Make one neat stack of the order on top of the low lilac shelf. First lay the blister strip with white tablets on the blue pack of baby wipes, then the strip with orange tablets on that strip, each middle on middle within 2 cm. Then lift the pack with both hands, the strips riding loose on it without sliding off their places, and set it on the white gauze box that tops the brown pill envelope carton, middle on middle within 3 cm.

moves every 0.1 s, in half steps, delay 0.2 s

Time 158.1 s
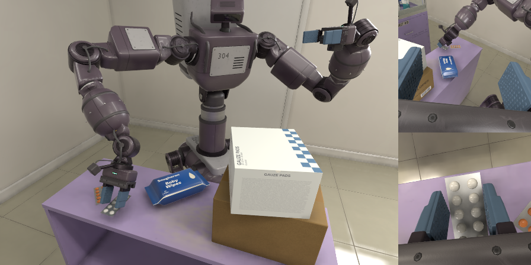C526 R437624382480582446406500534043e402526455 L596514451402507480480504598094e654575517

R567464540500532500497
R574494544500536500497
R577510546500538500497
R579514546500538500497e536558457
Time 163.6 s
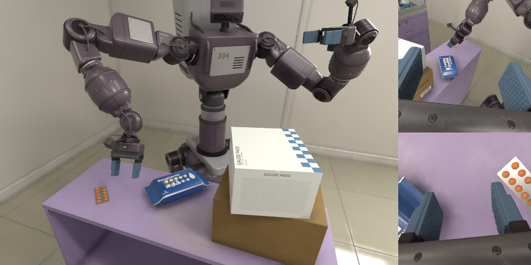C526 R439619404495585448400499507060e398512464 L596515451402507480480504598094e654575517

R450508498502464501500
R451508496500464500500
R452508498503464499500
R456506498503468499500
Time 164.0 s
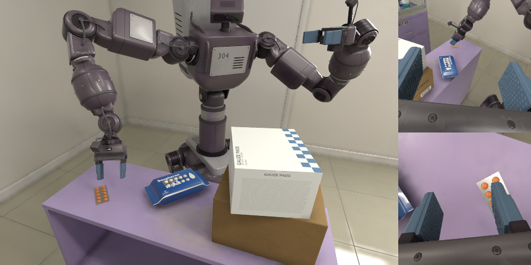C526 R428621403510586450402499479060e398508467 L596515451402507480480504598094e654575517

R465504498502474501500
R475504498502482501500
R485502499500490500500
hold
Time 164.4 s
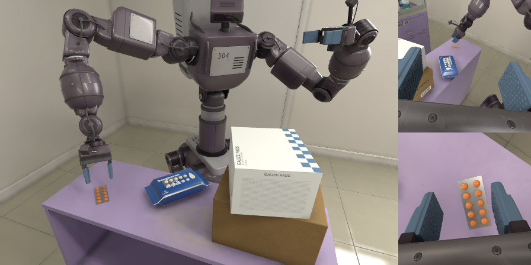C526 R419622403520587455409500458060e397508467 L596515451402507480480504598094e654575517

hold
R500500500
hold
hold
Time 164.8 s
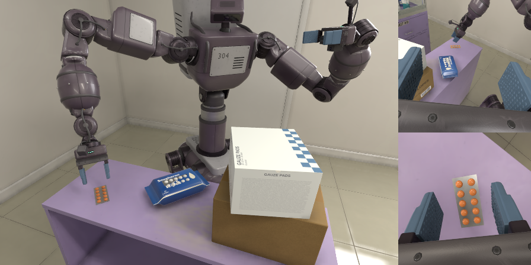C526 R418623403522587455410500456060e397508467 L596515451402507480480504598094e654575517

hold
hold
R502516501500500500500
R501536503
R499554504499498502500
